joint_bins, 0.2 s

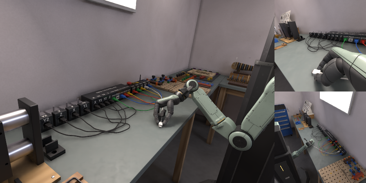R joints 95 7 120 46 -96 8, 241 -440 17, 60 22 -77, 34 -94 0, 5, tips 22 36 149, 23 68 150, 8 53 83, -13 49 74. Torso joints 468. Base. Camera 936 -134 425, -79 -53 -33, -58 81 9

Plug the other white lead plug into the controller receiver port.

128 128 128 128 128 128 0 128 128 128 128 128 128 128 128 127 128 128 127 128 128 128 128
